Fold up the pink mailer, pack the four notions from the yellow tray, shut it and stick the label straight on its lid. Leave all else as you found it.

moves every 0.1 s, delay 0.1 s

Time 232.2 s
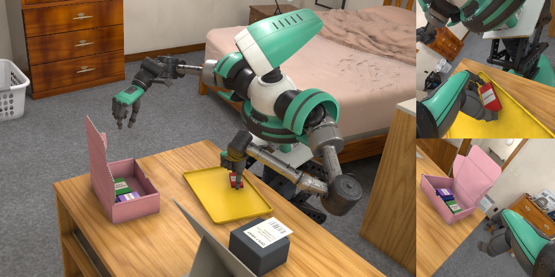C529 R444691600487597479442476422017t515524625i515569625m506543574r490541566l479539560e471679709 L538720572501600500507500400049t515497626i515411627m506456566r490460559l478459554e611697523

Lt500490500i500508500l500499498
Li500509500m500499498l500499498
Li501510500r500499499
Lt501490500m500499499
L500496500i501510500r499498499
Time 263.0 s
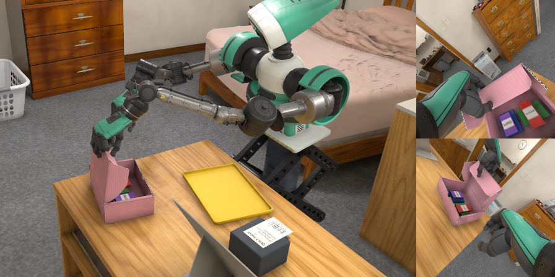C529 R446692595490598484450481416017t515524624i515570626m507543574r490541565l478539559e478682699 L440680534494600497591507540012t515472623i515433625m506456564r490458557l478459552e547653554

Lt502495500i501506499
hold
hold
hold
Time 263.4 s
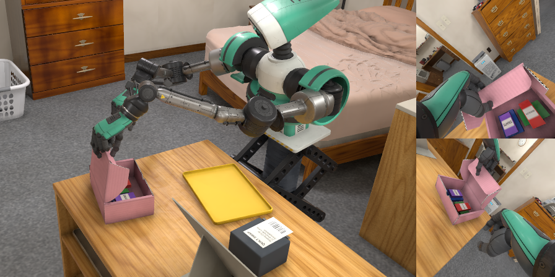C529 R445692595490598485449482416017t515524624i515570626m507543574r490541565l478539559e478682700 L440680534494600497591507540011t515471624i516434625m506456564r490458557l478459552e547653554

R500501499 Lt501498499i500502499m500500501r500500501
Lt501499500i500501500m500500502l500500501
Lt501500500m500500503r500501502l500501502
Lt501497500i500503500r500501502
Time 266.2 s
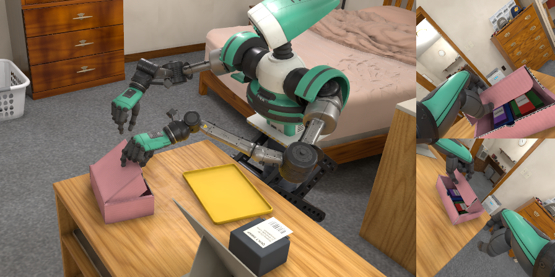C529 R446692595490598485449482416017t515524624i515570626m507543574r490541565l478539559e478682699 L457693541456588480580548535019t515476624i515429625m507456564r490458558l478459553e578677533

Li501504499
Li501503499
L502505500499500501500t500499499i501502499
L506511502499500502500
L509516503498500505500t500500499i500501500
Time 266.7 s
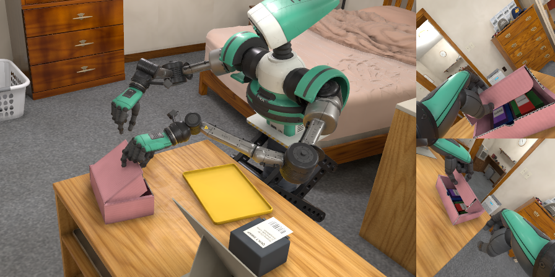C529 R445692595490598485449482416017t515524624i515570626m507543574r490541565l478539559e478682699 L457694541455587480580549535019t515476624i515429625m507456564r490458558l478459553e579678533

L508516503496500507500t500501500i500501500
L506512503499500502500
L504505503504500493500t499498500
L502499503507500486500
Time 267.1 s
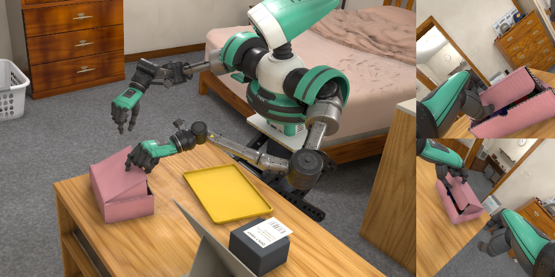C529 R445692595490598485449482416017t515524624i515570626m507543574r490541565l478539559e478682699 L460699543450584478577555534024t515480624i515426625m507456564r490458558l478459553e583683533

L502496503508500483500i500502500m500501510r500502508l501502507
L503496504508500482500t501494499i501507499m500501508r500502506l501502506e483480500
L503496504508500483500t501493499i501508499m500500502r500500502l501500502e482481501
L503497504508500484500t500498500i500503500m500499496r500499497l500500498
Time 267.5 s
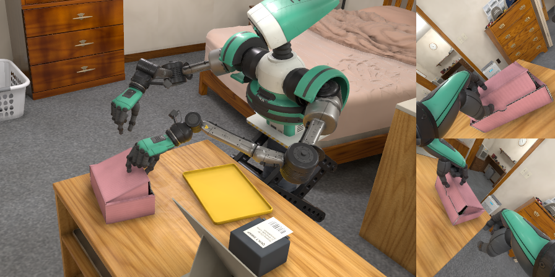C529 R445692595490598485449482416017t515524624i515570626m507543574r490541565l478539559e478682699 L462699544470594486586533539022t515478624i515425625m507457572r490460564l479461558e578676532

L503500503508501485500t500503500i500498500m500500495r500499497l500500498
L504501503507501486500t499506500i500496500l500500498
L505502502506500486500t499506500i500496500r500500499
L503501502505500490500t500504500i500498500r500500499
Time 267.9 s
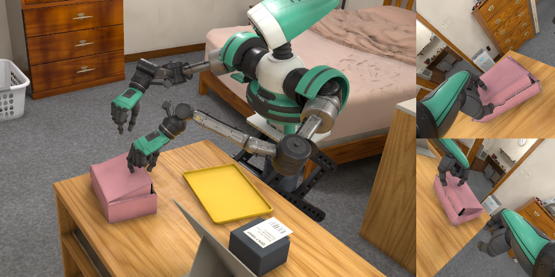C529 R445692595490598485449482416017t515524624i515570626m507543574r490541565l478539559e478682699 L464698545491599496591510540024t515479624i515423625m507457567r490459561l478461556e571671534

L501500501502500495500t500504500i500498500
Lt500506500i500497500m500500503r500500502l500500502
Li501497500m500500505r500500503
Lt501502500i501499500m500500506r500500503
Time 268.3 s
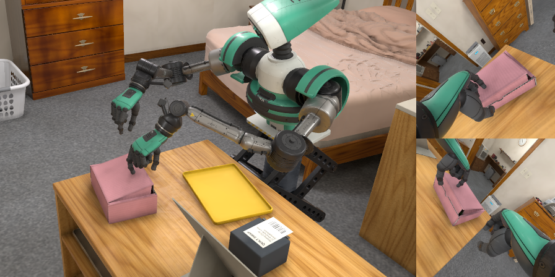C529 R445692595490598485449482416017t515524624i515570626m507543574r490541565l478539559e478682699 L465699546500600499591500540031t514484624i514419625m507457567r490459561l478461555e568670535

L502505500t501502500i501497500r500500502l500500502
L504513501r500500502
R500500500 L504519502m499499501r500500502
L502519501l501500501
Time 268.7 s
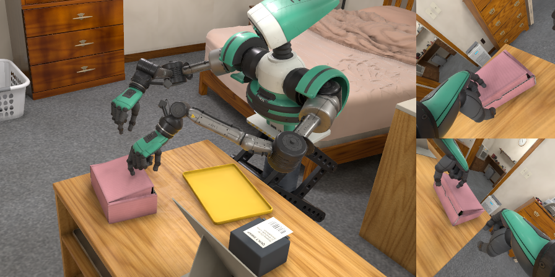C529 R445692595490598485449482416017t515524624i515570626m507543574r490541565l478539559e478682699 L466701546500600499591500540036t515488624i515416625m507457573r490459564l478461558e569671535

L501514501r500501501l501500501
Li500500501m500500501r500501501
Ll500500501
Li500501501
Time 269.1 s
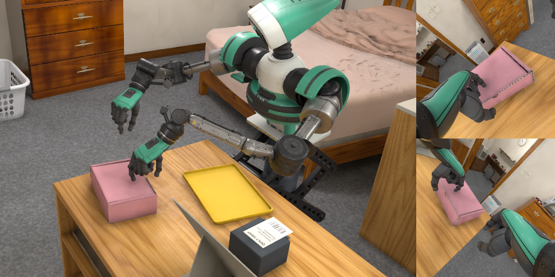C529 R445692595490598485449482416017t515524624i515570626m507543574r490541565l478539559e478682699 L466705547499600499591501540038t515488624i515415625m506456574r490460566l479461559e571673535

Li500501500
Li500501500
Li500499500
L502493499499500503500t499495501i500504500
L503476497496500509500t500495501i501510500
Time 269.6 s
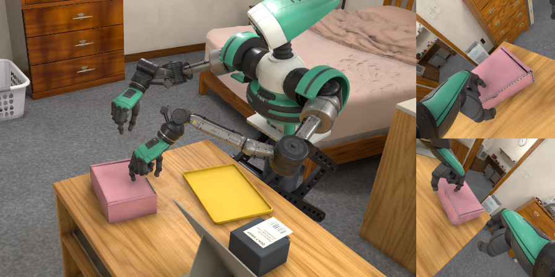C529 R445692595490598485449482416017t515524624i515570626m507543574r490541565l478539559e478682699 L466705547499600499591502540038t515488624i515415626m506456574r490460566l479461560e571673535

L508466493493500515500t500490501i500511500e522494487
L516472490492501517500t500490500i500512500
L522482488493501517500t500490500i500506500
L523486487493501517500t500496500i500507500
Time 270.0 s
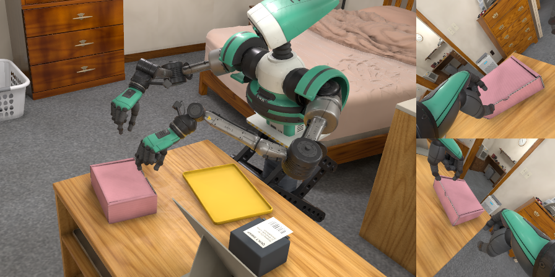C529 R445692595490598485449482416017t515524624i515570626m507543574r490541565l478539559e478682699 L470694543478597490589524538020t515477625i515428626m506456574r490460566l479461560e579672530

L523487486493501517500t500500499i500503499
L523487486493502517500t501493498i501510498m500500499r500500499l500500499
L523487486493502517500t500498500i500502500m501500500r500499500l501500500
L523488487493502517500t500493499i500507499m500500499r500500499l500500499
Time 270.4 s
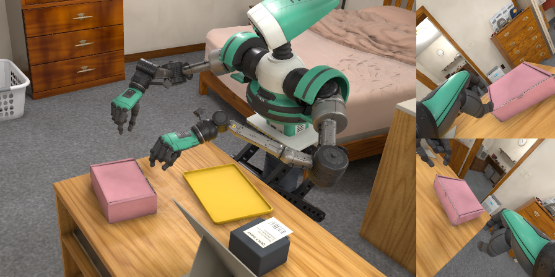C529 R445692595490598485449482416017t515524624i515570626m507543574r490541565l478539559e478682699 L478688537455587482581548533011t516472624i516436625m506456574r490460566l479461559e597675526

L525488486493501516500t500488497i501512497m500500497r500500497l500500497
L527488483493501515500t499502500i499497500m500500501r500500501l500500501
L532489479494501513500
L538490474496502511500i499491502m500500502r500500502l500500502e553476506
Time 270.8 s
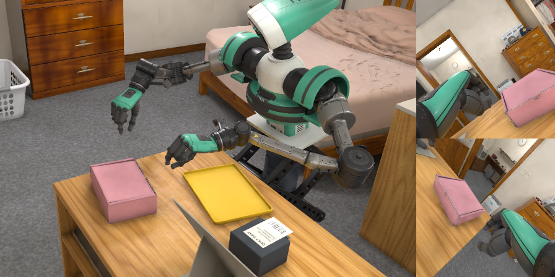C529 R445692595490598485449482416017t515524624i515570626m507543574r490541565l478539559e478682699 L488683530436573476568568526004t515467623i516439624m507457573r490460565l479461559e615674526

L543489471496501509500
L544489470496501508500
L543490471496501508500
L541490472497502508500
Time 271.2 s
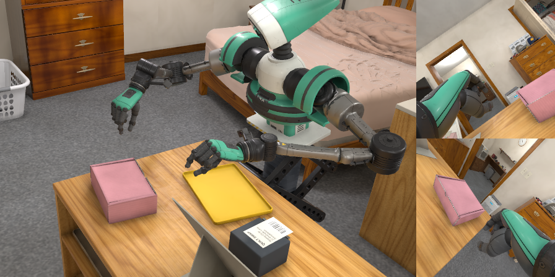C529 R445692595490598485449482416017t515524624i515570626m507543574r490541565l478539559e478682699 L505678518427563473559578521012t514473624i515434625m506456575r490460566l478461560e637663529

L532492479498502506500
L516496489
L504499496
hold
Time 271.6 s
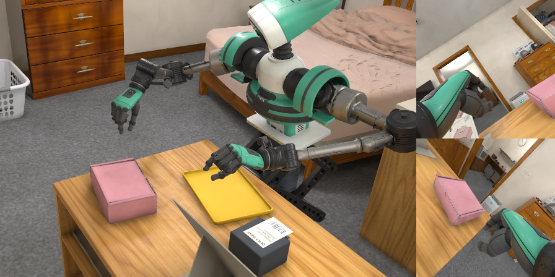C529 R445692595490598485449482416017t515524624i515570626m507543574r490541565l478539559e478682699 L515676511423558474555582518013t514473624i515434625m506456575r490460566l478461560e647647534

hold
B499500504
B496499516
B491498534
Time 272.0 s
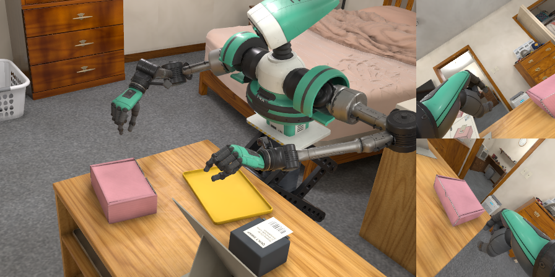C529 R446692594491598485450482415017t515524624i515570626m507543574r490541565l478539559e478682699 L516676510423558473554582519013t514473624i515434625m506456575r490460566l478461560e648647534

B487497550
B484496562
B482495569
B482495570
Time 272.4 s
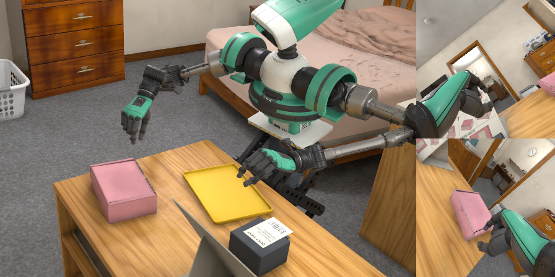C529 R459692577493598484463482409017t515524624i515570626m507543574r490541565l478539559e476682688 L541676505428558462551582527013t514473624i515434625m506456575r490460566l478461560e665647546

B483495564
B486496554
B490498539
B495499521
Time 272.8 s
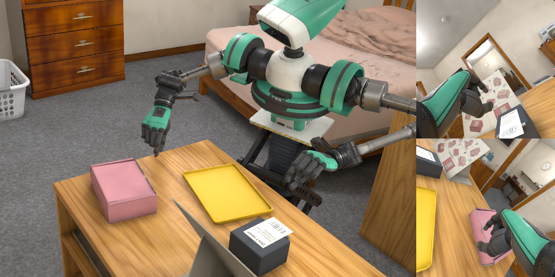C529 R478692562496598483479482404017t515524624i515570626m507543574r490541565l478539559e475682673 L571676505435557450546582535013t514473624i515434625m506456575r490460566l478461560e687647567

hold
hold
hold
hold
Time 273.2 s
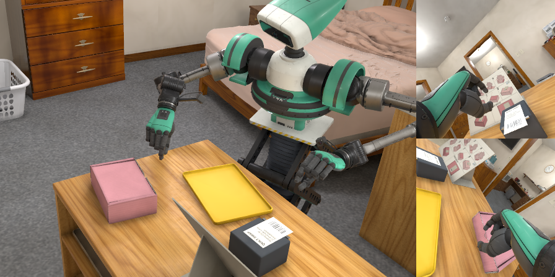C529 R480692560496598483481482403017t515524624i515570626m507543574r490541565l478539559e475682670 L574676505437558449545582536013t514473624i515434625m506456575r490460566l478461560e691647572

L502520501500501500500
L503542502
L502555502500502501500
L501553501t501500500
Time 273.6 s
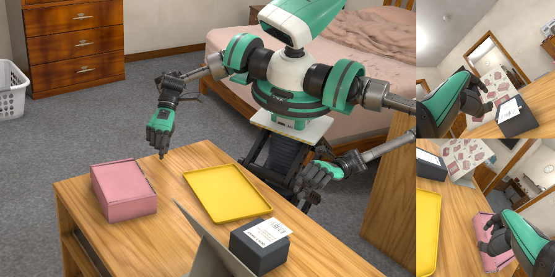C529 R480692560496598482481482403017t515524624i515570626m507543574r490541565l478539559e475682670 L575687505436558449545582536013t514473624i515434625m506456575r490460566l478461560e690650571

L493546494t501496499i500504499m500500499r500500499l500500499
L484537487t501499500i500501500r499500500l501500500
L478522483t500497499i500503499
L479509484t501493498i501507498m500500497r500499498l500500498
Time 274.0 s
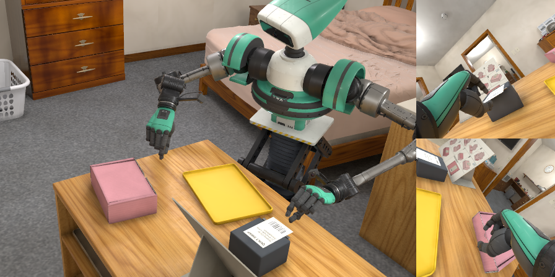C529 R480692560496598482481482403017t515524624i515570626m507543574r490541565l478539559e475682670 L570705502435557450545582535010t515471624i515436625m507456574r490460566l479461559e685663567

L487500490t501490498i502510497r500500497l500500497
L496499496m500500497l501500497
L501499499500500500500t499507502i499492502m500500502r500500502l500500502
Lt499506503i498493503m500500504l500500503
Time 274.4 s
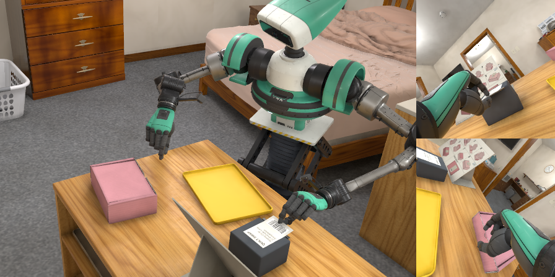C529 R480692560496598482481482403017t515524624i515570626m507543574r490541565l478539559e475682670 L566706499435557450545582535000t516462622i517445622m507456571r490460563l479461557e681671564

Lt499502502i499497502
L500499500t500496501
Lt500494500i500504500
Lt500494500i500503501
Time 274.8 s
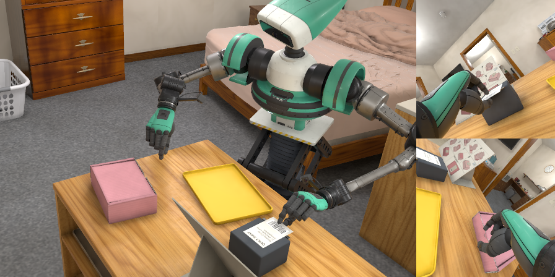C529 R480692560496598482481482403017t515524624i515570626m507543574r490541565l478539559e475682670 L566706499435557450545582535002t515465625i516440625m507456575r490460566l479461560e681671564

Lt500495500i500503501
Lt500495500i501505500
Lt500496500i501507500
Lt500498499i501505499
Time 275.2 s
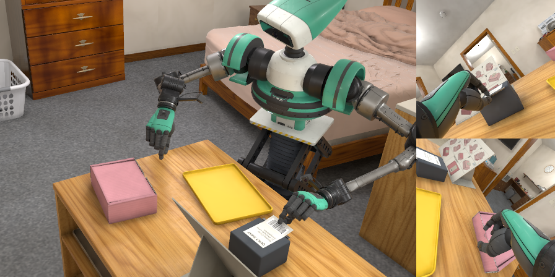C529 R480692560496598482481482403017t515524624i515570626m507543574r490541565l478539559e475682670 L566705499435557450545582535000t515460625i516444626m507456575r490460566l479461560e681671564

Lt501487495i502513495m500500498r500500499l500500499
Lt502476489i504523489m500500497r500500497l501500497
L501499501t504469484i506530483m500500497
Lm500500497r500500497l501499497
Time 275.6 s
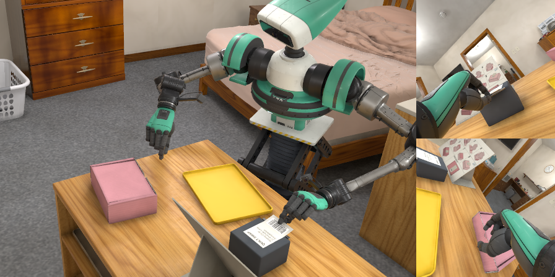C529 R480692560496598482481482403017t515524624i515570626m507543574r490541565l478539559e475682670 L566705499435557450545582535000t515457624i517446626m507456572r490460564l479461558e681671564

L501500501m500500497r500500497l501500498
L501500501t503472486i506529484m500500497l500500498
Lm500500497r500500497l500500498
L501500501m500500497l500500498
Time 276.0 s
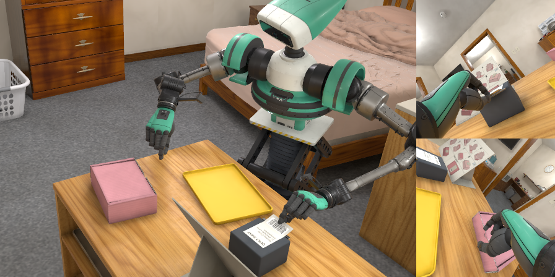C529 R480692560496598482481482403017t515524624i515570626m507543574r490541565l478539559e475682670 L566705499435557450545582535000t515456623i516446625m507456569r490460561l479460555e681671564

Lm500500497r500499497l500499498
hold
Lm500500497r500499498l500499498
hold
